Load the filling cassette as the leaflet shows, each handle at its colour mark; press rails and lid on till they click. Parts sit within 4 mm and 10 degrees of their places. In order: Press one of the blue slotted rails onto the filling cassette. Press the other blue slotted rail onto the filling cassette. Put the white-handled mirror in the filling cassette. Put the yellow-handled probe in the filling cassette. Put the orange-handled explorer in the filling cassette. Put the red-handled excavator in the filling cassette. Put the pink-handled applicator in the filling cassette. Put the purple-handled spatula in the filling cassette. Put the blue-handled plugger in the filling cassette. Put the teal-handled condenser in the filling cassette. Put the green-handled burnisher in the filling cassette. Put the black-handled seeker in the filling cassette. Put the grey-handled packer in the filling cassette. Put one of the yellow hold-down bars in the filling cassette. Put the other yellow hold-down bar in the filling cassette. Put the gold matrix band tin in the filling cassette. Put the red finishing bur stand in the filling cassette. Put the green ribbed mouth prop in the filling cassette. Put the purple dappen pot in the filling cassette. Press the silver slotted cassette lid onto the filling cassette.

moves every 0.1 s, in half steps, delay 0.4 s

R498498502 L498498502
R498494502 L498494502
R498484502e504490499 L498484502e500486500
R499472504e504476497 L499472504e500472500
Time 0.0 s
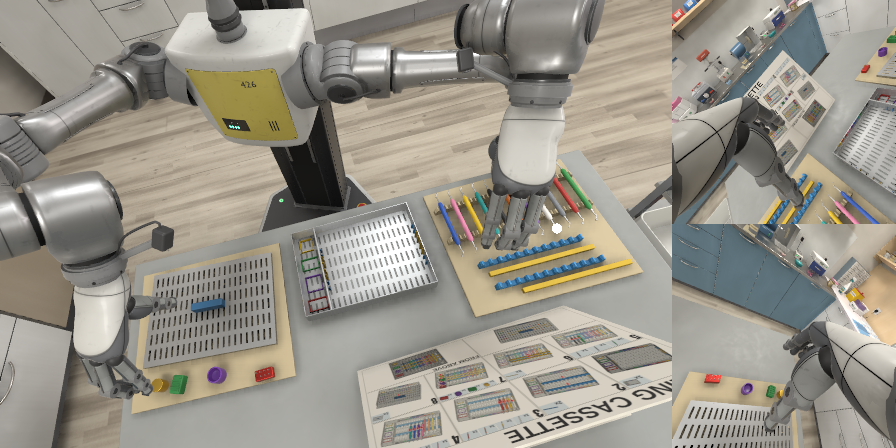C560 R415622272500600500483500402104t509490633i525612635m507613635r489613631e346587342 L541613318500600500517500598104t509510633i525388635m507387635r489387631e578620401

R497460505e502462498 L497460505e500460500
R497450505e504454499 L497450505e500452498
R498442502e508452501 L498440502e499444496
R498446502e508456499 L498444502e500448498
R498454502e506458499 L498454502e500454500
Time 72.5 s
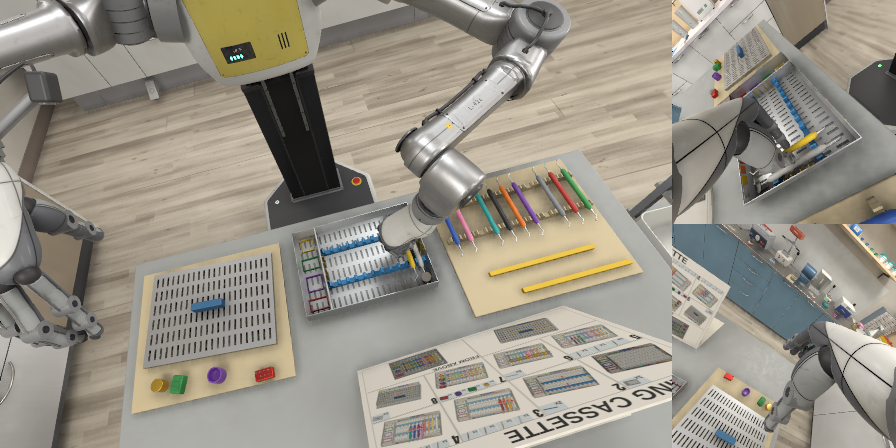C560 R418581282500600500522500403104t509490633i525612635m507613635r489613631e336554343 L512672331519598505595481523000t517461634i517436636m507452571r489456564e573610406

Lt500503500i500499500
Lm500500502r500500502
Li500499500m500499503r500501504
L500494502m500499504r500501505
L500478502m499499504r500501504
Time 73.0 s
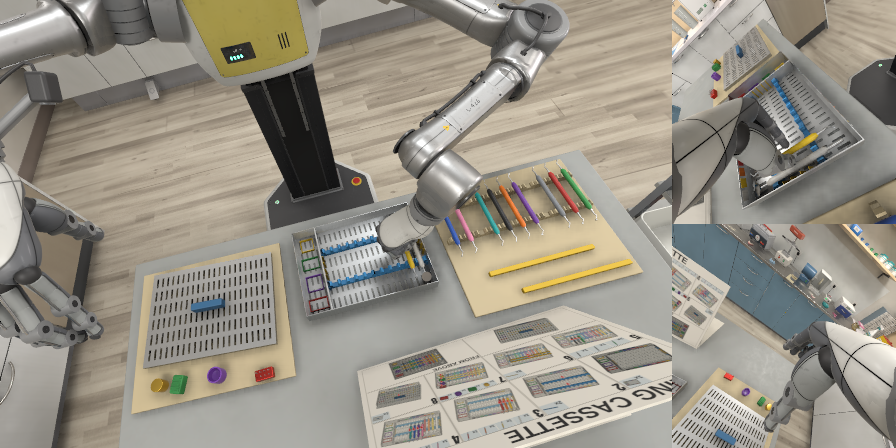C560 R418581282500600500522500403104t509490633i525612635m507613635r489613631e336554343 L511671331519598505595481523007t516466635i517434636m507452571r489456564e572610405

L503462504t500497500i500502500m499501506r500500504
L518460509498500500500t500497499i500503499r500500502
L539466515t501493498i501506498m500501500r500499499
L567482525501500504500t500499500i499500500m500500501r500500501
L589494531501500504500t500497500i500502500m500501500r500500499
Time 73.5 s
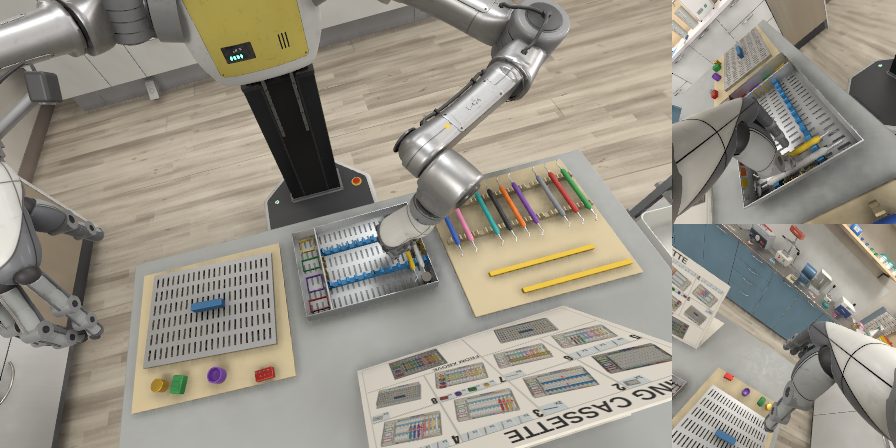C560 R418581282500600500522500403104t509490633i525612635m507613635r489613631e336554343 L511669331519598505595481523008t516466634i517433636m507451576r489457570e573608406

L598502536499500504500t500497500i500503500m500500497r500500497
L598502536499500504500t500496499r500500497
L595502534499500504500t500501500i500498500m500500502r500500502e523474551
L595502534501500504500t499504501i499497501m500500502
L595502534501500504500m500500502
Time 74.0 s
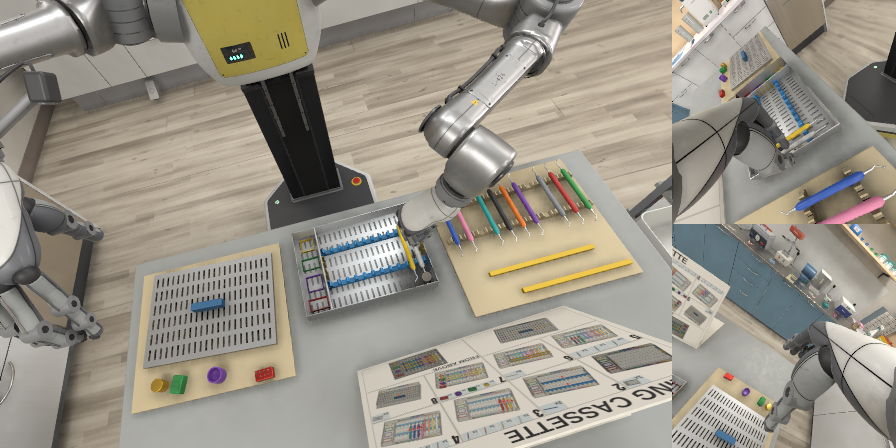C560 R418581282500600500522500403104t509490633i525612635m507613635r489613631e336554343 L529664337516599503596484523000t517460634i517438635m507453579r489456569e581602418

L598502536501500504500i500499501m500500501
L598502536499500504500
L591502533499500504500
L576502529
L557500523500500502500
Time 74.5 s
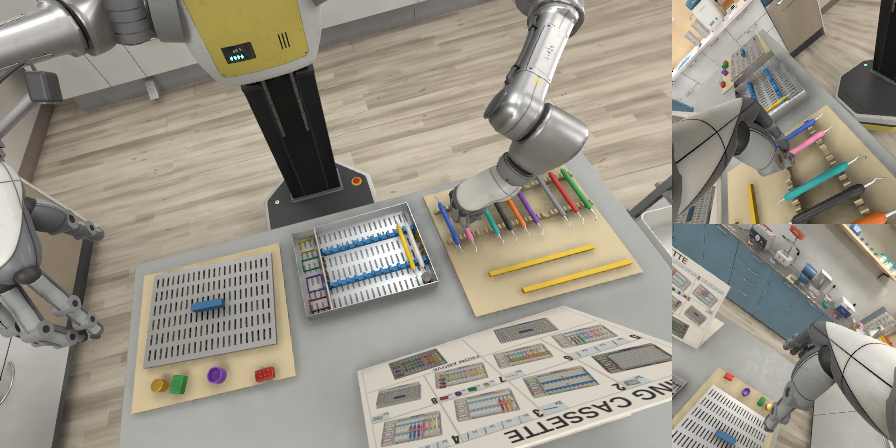C560 R418581282500600500522500403104t509490633i525612635m507613635r489613631e336554343 L551665345512599502596488524001t516462634i517436636m507453579r489456571e586596432

L530498511
L509498505
hold
hold
hold
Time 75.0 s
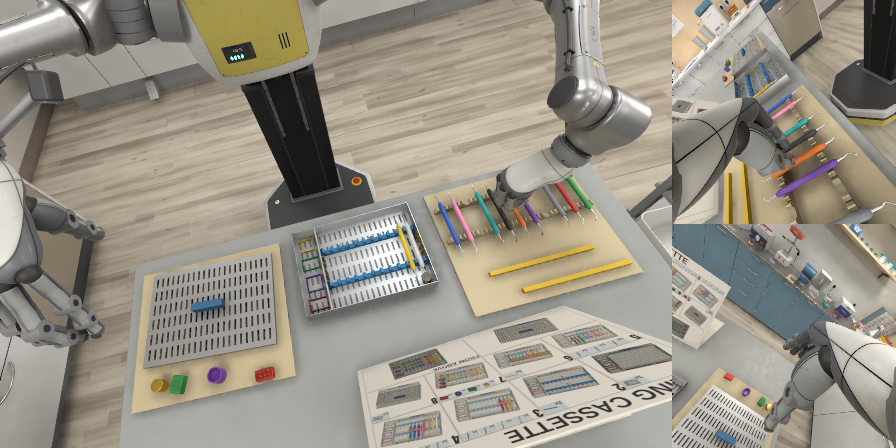C560 R418581283500600500522500403104t509490633i525612635m507613635r489613631e336554343 L572665352508600501597492524002t516462634i517436636m507453580r489456571e587594439

hold
hold
L496498501
hold
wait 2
L498510502
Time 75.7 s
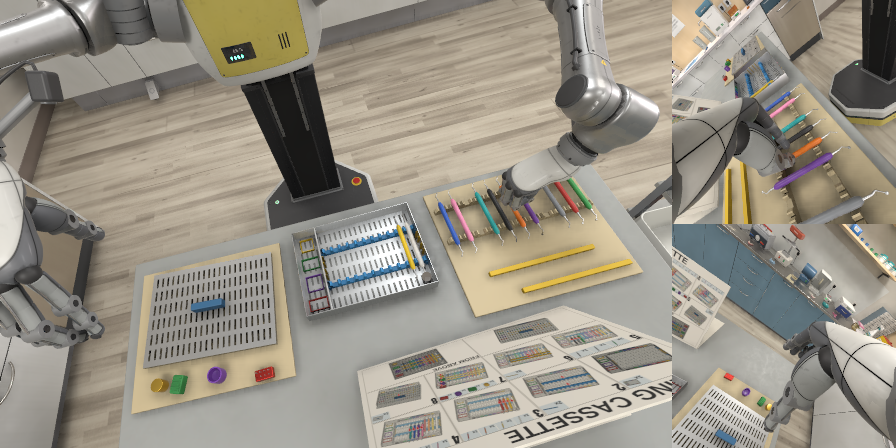C560 R418581283500600500522500403104t509490633i525612635m507613635r489613631e336554343 L572665352509600502597491524002t516462634i517436636m507453580r489456571e587594438

L500522502
L498528502
L498526502t500498500i500503500
L498518502t501495500i500506500
Lt501495500
Lt500497499i500504499
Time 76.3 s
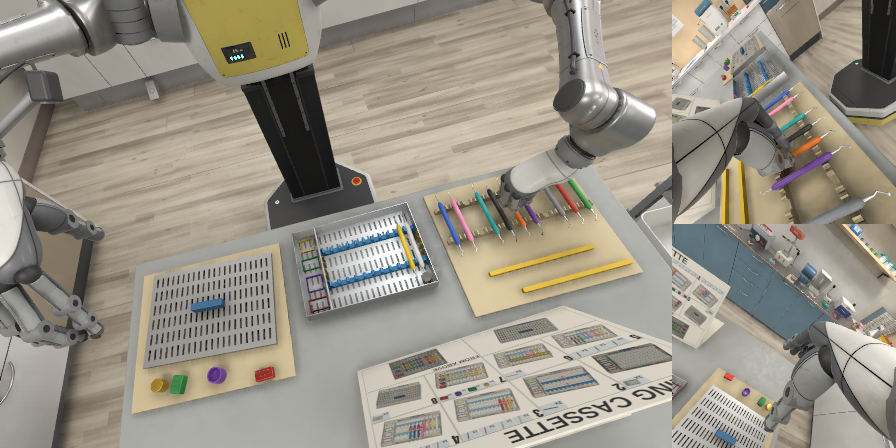C560 R418581283500600500522500403104t509490633i525612635m507613635r489613631e336554343 L572670352509600502597491524002t516462634i517436636m507453580r489456571e587596438

Lt500494498i501507497m500500497r500500497
hold
Lt501491498i501509498m500500496r500500497
L498494502t501491498m500500497r500500497
L498478502t501492498m500500497r500500497
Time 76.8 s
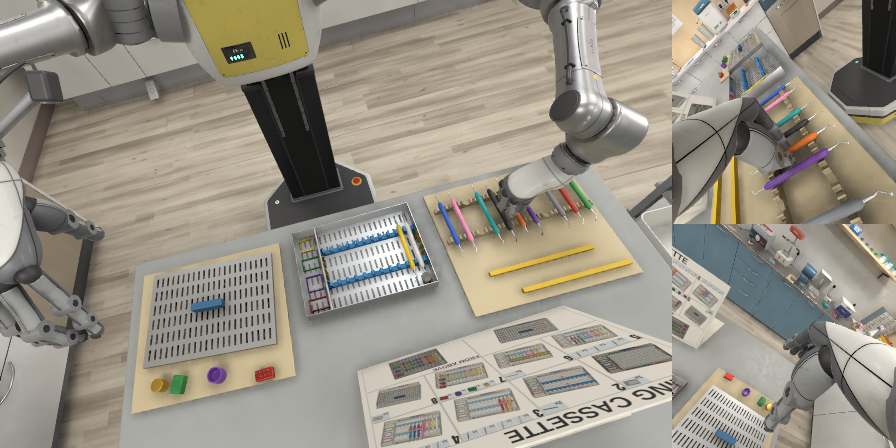C560 R418581283500600500522500403104t509490633i525612635m507613635r489613631e336554343 L572672352509600502597491524000t516462635i517438637m507453580r489456571e587598438

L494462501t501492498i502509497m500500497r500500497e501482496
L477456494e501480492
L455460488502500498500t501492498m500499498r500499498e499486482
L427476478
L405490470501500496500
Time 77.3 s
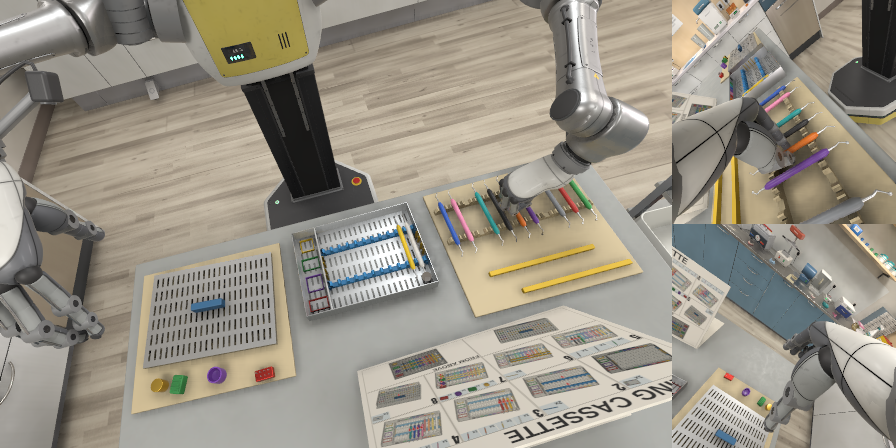C560 R418581283500600500522500403104t509490633i525612635m507613635r489613631e336554343 L572668352509600502597491524000t517461635i517439637m507453574r489456566e587595438

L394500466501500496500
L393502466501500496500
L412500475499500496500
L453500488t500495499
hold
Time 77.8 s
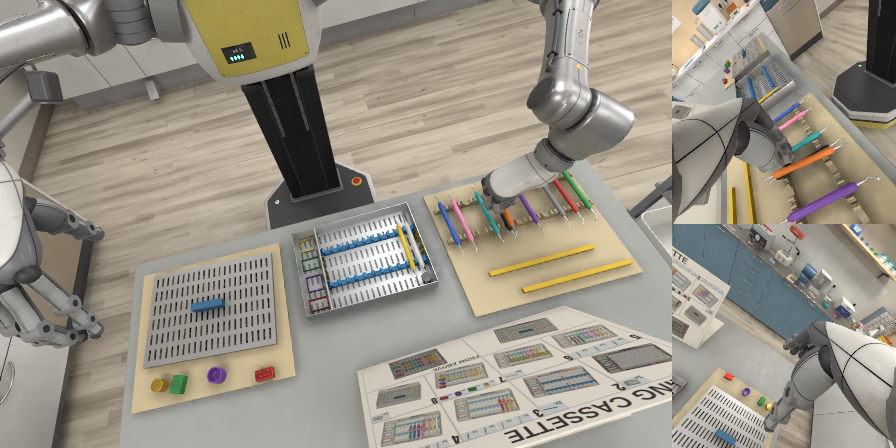C560 R418581283500600500522500403104t509490633i525612635m507613635r489613631e336554343 L556664346511599503596488523000t517457634i519444635m507452572r489455564e586596431

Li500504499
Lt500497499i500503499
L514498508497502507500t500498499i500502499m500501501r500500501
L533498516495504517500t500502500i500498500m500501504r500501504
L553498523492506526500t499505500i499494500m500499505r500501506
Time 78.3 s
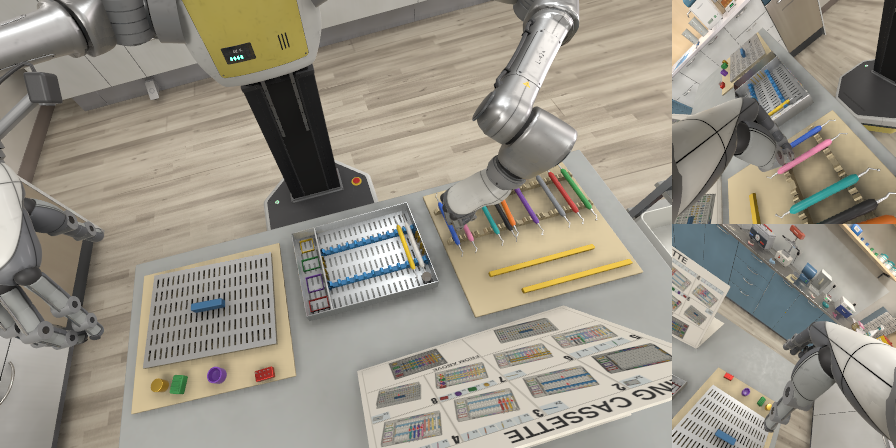C560 R418581283500600500522500403104t509490633i525612635m507613635r489613631e336554343 L542664342514599503596486524000t517456634i518444635m507452572r489455564e584599426

L562498528491506530500t499505500i499493500m500499504r500501506
L562500528491506530500m500500502
L563500525491508530500m500500502r500500502
L561502526491508530500t500501500m500500502
L561502526493508530500m500500502
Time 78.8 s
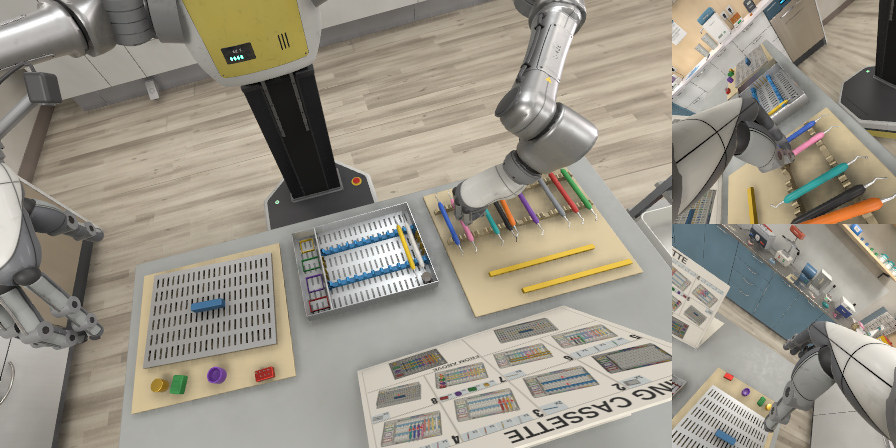C560 R418581282500600500522500403104t509490633i525612635m507613635r489613631e336554343 L549664345500600499598500521000t517460634i518440635m507452576r489456569e586599434

L557502525493506528500m500501501
L549500522494506525500m500501501
L531502515497504517500
L511500506
L498498502
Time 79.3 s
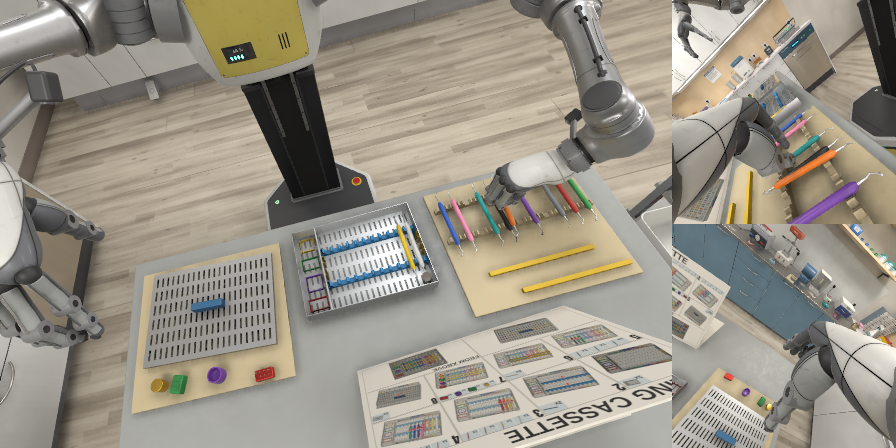C560 R418581282500600500522500403104t509490633i525612635m507613635r489613631e336554343 L566664351471595490594531513002t516462634i517436635m507452580r489456571e586604438

hold
hold
L496508501501500508500e494510479
L496520499503500520500
L493526497503500520500
